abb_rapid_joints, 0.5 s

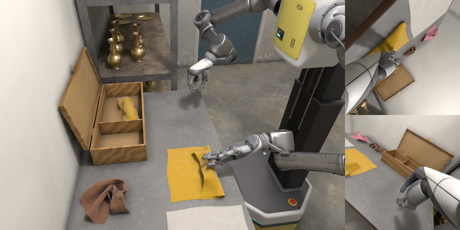R joints 49 45 -86 135 4 -79 97, 482 -29 130, 9 19 -98, 97 21 13, 8, tips 16 33 134, 16 68 136, 7 47 80, -11 43 71. L joints 5 67 -69 111 -78 -68 -50, 468 345 160, 80 -3 61, -61 -2 80, 32, tips 30 -104 101, 29 -155 104, 5 -150 123, -19 -156 105. Torso joints 789. Base. Camera 709 925 742, -9 -78 -61, -99 12 0
T_ROB_R: MoveAbsJ [49.0,44.5,-86.0,134.7,4.0,-78.9,97.4], vmax, fine, tool0;
T_ROB_R: g_MoveTo 7.9;
T_ROB_R: Set_thumb [15.7,33.4,134.1];
T_ROB_R: Set_index [16.4,67.9,135.7];
T_ROB_R: Set_middle [7.0,47.1,79.9];
T_ROB_R: Set_ring [-10.8,43.3,71.4];
T_ROB_L: MoveAbsJ [5.2,66.6,-68.7,111.3,-77.5,-68.0,-49.6], vmax, fine, tool0;
T_ROB_L: g_MoveTo 32.0;
T_ROB_L: Set_thumb [30.4,-104.4,101.2];
T_ROB_L: Set_index [28.8,-154.8,104.1];
T_ROB_L: Set_middle [5.4,-150.4,123.4];
T_ROB_L: Set_ring [-18.9,-156.3,105.3];
Set_torso [789.5];
Set_base [0.0,0.0,0.0];

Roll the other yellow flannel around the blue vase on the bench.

T_ROB_R: MoveAbsJ [49.0,44.5,-86.0,134.7,4.1,-78.9,97.4], vmax, fine, tool0;
T_ROB_R: g_MoveTo 7.8;
T_ROB_R: Set_thumb [15.7,32.9,134.0];
T_ROB_R: Set_index [16.1,67.8,135.6];
T_ROB_R: Set_middle [6.9,47.2,80.1];
T_ROB_L: MoveAbsJ [5.9,65.2,-70.4,107.9,-79.2,-68.3,-48.0], vmax, fine, tool0;
T_ROB_L: g_MoveTo 31.7;
T_ROB_L: Set_thumb [30.4,-104.5,101.0];
T_ROB_L: Set_index [28.7,-154.8,104.1];
T_ROB_L: Set_middle [5.4,-150.3,123.5];
T_ROB_L: Set_ring [-18.9,-156.2,105.3];
